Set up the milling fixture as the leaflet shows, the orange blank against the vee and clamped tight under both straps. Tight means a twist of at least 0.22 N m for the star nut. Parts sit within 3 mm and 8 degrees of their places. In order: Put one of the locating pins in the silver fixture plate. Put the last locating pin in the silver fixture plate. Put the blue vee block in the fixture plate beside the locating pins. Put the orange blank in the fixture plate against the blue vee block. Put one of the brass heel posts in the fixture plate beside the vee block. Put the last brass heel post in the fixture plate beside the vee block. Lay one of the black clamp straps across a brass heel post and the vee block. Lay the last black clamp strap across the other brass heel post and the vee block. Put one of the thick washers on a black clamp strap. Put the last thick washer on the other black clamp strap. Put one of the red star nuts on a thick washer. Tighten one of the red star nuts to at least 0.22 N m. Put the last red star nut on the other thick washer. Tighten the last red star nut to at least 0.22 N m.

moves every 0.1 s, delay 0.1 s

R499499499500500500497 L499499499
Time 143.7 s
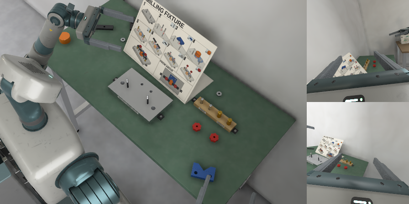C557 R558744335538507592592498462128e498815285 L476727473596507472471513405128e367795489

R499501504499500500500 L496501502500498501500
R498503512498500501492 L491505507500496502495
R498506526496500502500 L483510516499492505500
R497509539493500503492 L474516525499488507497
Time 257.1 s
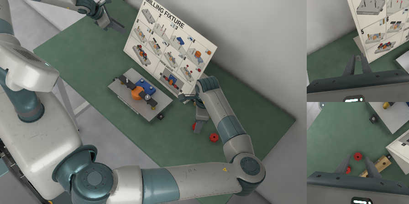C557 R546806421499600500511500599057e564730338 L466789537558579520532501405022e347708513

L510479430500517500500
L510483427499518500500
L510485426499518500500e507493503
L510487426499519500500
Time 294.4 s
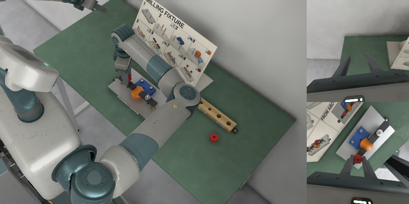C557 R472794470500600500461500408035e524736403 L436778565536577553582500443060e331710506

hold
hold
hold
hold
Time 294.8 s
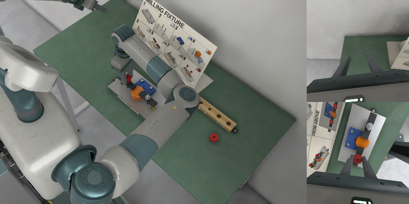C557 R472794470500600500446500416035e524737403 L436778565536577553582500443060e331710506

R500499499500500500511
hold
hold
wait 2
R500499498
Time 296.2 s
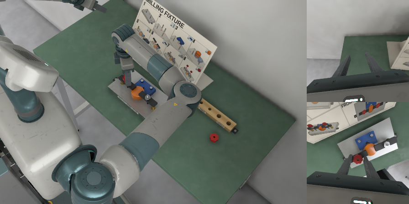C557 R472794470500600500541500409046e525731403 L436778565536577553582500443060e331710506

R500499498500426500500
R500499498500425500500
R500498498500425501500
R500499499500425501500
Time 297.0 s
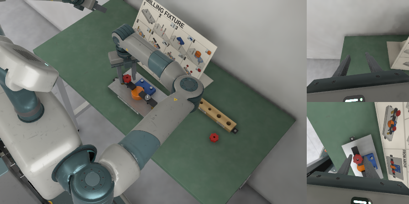C557 R472794470500600500587500549046e526724404 L436778565536577553582500443060e331710506

R500499498500426500500
R500499498500426500500
R500499499500425500500
R500499499500425500500e497497503
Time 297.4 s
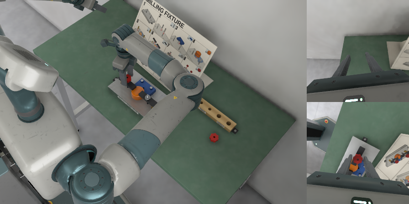C557 R472794470500600500523500597046e526722404 L436778565536577553582500443060e331710506

R499498499500425500500
R499499498500426500500
R500499498500426500500
R500499498500426500500
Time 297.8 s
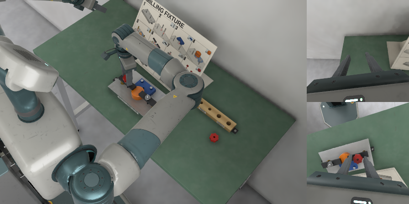C557 R472794470500600500444500583046e526720404 L436778565536577553582500443060e331710506

R500499499500426500500
R500499499500426500500
R500499499500429500500
R500499499500448500500
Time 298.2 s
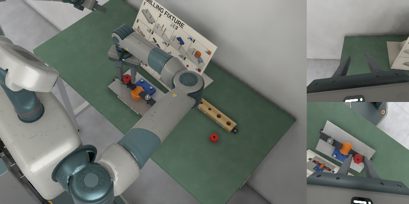C557 R472794470500600500401500516046e526719404 L436778565536577553582500443060e331710506

hold
hold
hold
hold
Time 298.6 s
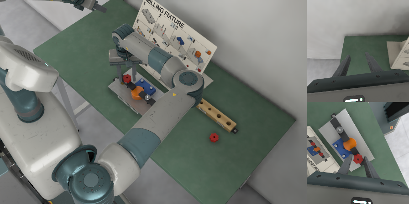C557 R472794470500600500400500490046e526718404 L436778565536577553582500443060e331710506

R500499498500500500460
R500499498500500500460
R500499498500500500460
R500499498500500499490
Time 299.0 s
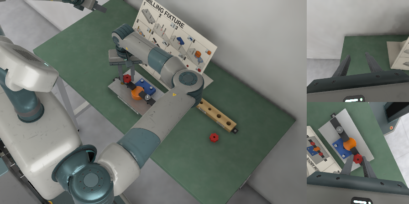C557 R472794470500600500400500490034e526718404 L436778565536577553582500443060e331710506

R500499498500503499490
R500499498500521499490
R500499498500543499500
R500499498500560499500
R500499498500567499500
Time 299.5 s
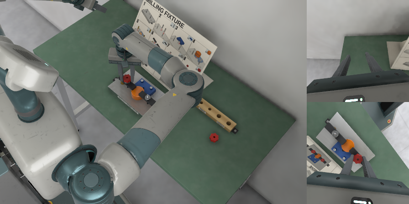C557 R472794470500600500403500526034e526719404 L436778565536577553582500443060e331710506

R500499498500569500500e498507501
R500499498500570500500
R500499498500570500500
R500499498500570500500
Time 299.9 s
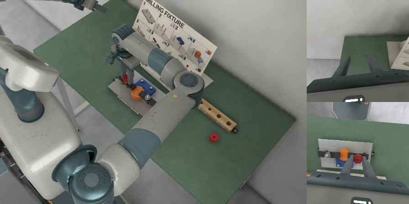C557 R472794470500600500449500586034e526721404 L436778565536577553582500443060e331710506

R500499498500570500500
R500499499500571500500
R499499499500571500500
R499499499500571500500
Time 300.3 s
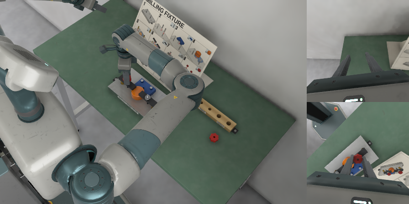C557 R472794470500600500524500597034e526722404 L436778565536577553582500443060e331710506

R499499499500570500500e497509501
R499499499500570500500
R500499499500570500500
R500499499500570500500
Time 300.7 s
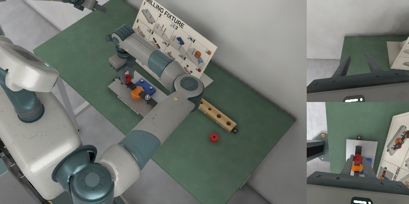C557 R472794470500600500586500552034e526724404 L436778565536577553582500443060e331710506

R500499499500570500500
R500499500500570500500
R500498500500570500500
R500498500500570500500
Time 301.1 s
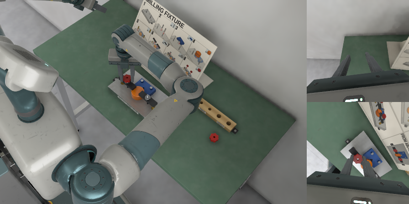C557 R472794470500600500597500477034e526727403 L436778565536577553582500443060e331710506

R500498500500570500500e496513500
R500498500500571500500
R501498500500571500500
R501498500500571500500
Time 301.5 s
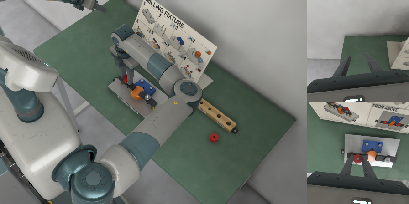C557 R472794470500600500553500415034e525731403 L436778565536577553582500443060e331710506

R501498499500571500500
R501498499500567500500
R501498499500549500500
R501498499500529500500
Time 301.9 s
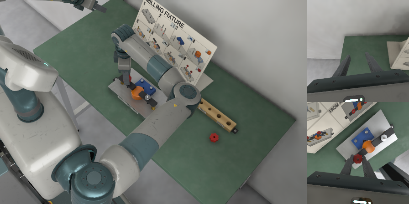C557 R472794470500600500484500401034e524734403 L436778565536577553582500443060e331710506

hold
hold
hold
hold
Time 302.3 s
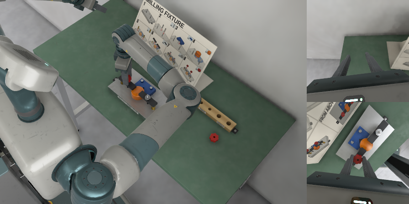C557 R472794470500600500475500403035e524735403 L436778565536577553582500443060e331710506

R500498499501509500500
R500498499501517500500
R500498499501523500500
R499499499500524500500
R499499499500518500500
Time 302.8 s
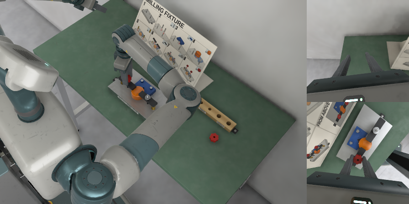C557 R473794470500600500459500409036e524736403 L436778565536577553582500443060e331710506

hold
R499499500500505500500
hold
hold
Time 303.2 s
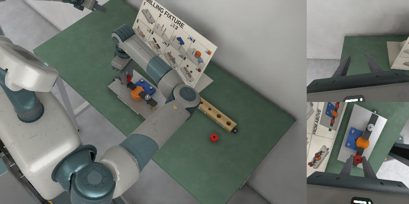C557 R472794470500600500449500414035e524736403 L436778565536577553582500443060e331710506

hold
R500499499501501500512
hold
hold
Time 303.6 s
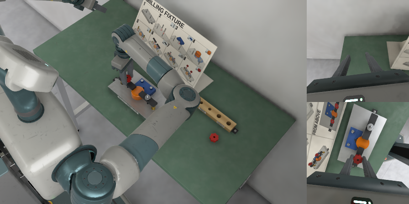C557 R472794470500600500448500415047e524736403 L436778565536577553582500443060e331710506

R499499498500500500500
R499495498
R499486498
R502474498500498500500
R505462495500494500500
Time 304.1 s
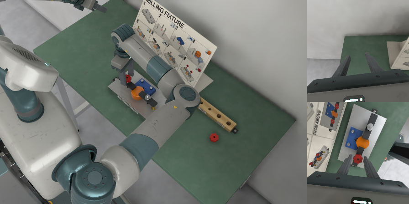C557 R472792470500600500448500415047e524734403 L436778565536577553582500443060e331710506

R514461489500485500500e515471495
R526471481500473500500
R537485474500463500503
R543495470500456500500
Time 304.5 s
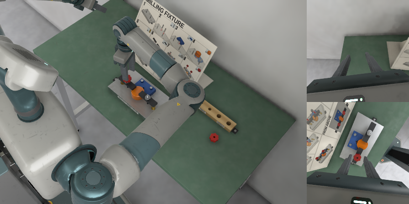C557 R477782467500600500465500406047e531727399 L436778565536577553582500443060e331710506

R545499469500454500500
R545501469500453500500
R545502469499453500500
R546502468499453500500
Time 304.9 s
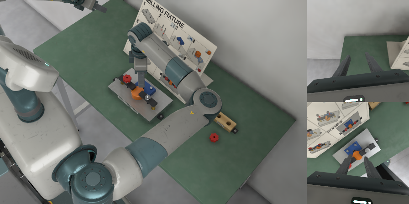C557 R492781457500600501515501401050e543725387 L436778565536577553582500443060e331710506

R545502468499453500500
R545503468500452500500
R545504469500452500500
R545505469500452500500
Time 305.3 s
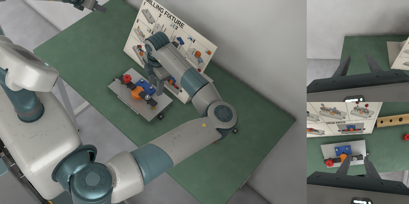C557 R506783447500600500563500422050e552724374 L436778565536577553582500443060e331710506

R545506469500453500503
R544507469500453500500
R544509469500453500500
R544510469500453500500
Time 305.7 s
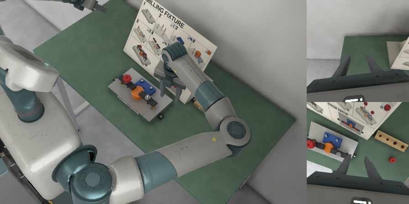C557 R521785438500600501593501465053e559724360 L436778565536577553582500443060e331710506

R545511469500453500500
R545511470500453500500
R544512470500453499503
R544513469500452499500
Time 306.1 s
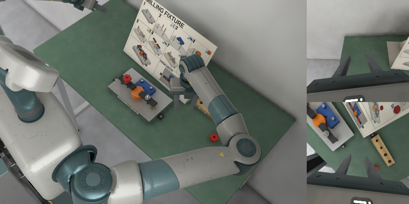C557 R535788428499600500599501516054e564724346 L436778565536577553582500443060e331710506

R543514469500452499500
R544514469500452500500
R544514470499453500500
R544514470500453500500
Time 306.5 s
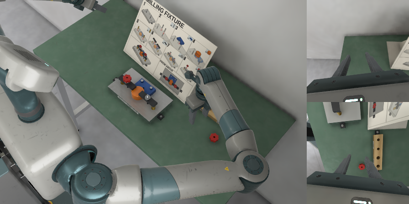C557 R549793419500600500577500564056e566725333 L436778565536577553582500443060e331710506

R540517472500457500503
R533522476500464500500
R523525483500474500500
R513525490
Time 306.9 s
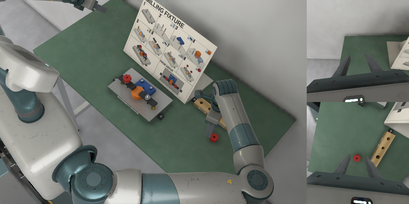C557 R561799410499600500540501592059e566727325 L436778565536577553582500443060e331710506

R506520495
R501511498500498499500
R500504499
hold
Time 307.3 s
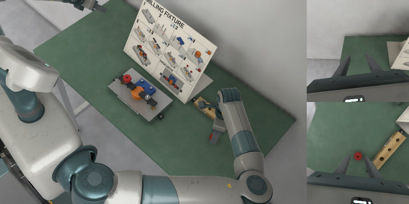C557 R564805409500600499532501595059e566729324 L436778565536577553582500443060e331710506

hold
R499508499501501500500
R499515499501502500500
R499521499
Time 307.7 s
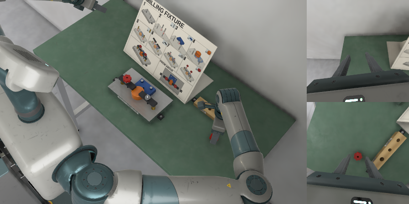C557 R564807409500600500532500595059e566730324 L436778565536577553582500443060e331710506

R500519499
R500513499
hold
hold
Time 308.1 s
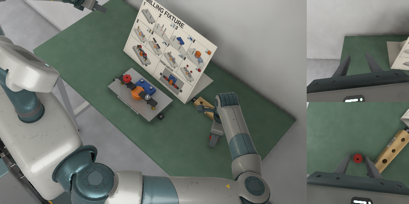C557 R564812409500600500533500594059e565733324 L436778565536577553582500443060e331710506

R499500499500500500460
R499499499500500500460
R500499499500500500460
R500499499500500500490
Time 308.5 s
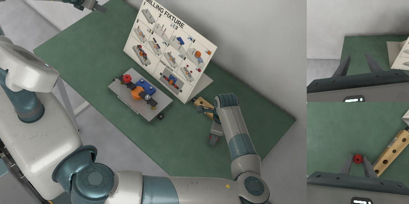C557 R563813409500600500533500594035e565733325 L436778565536577553582500443060e331710506

R500499499500500500490
R500499498500500500490
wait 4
R499490499
R499480499
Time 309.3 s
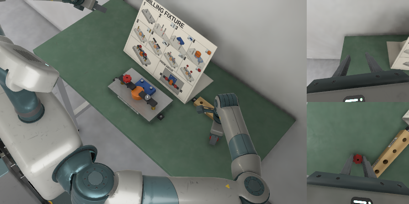C557 R563813409500600500533500594035e565733325 L436778565536577553582500443060e331710506

R499464500
R498454500500499500500e504476502
R490447504500494500500e504471506
R479447510500488500500
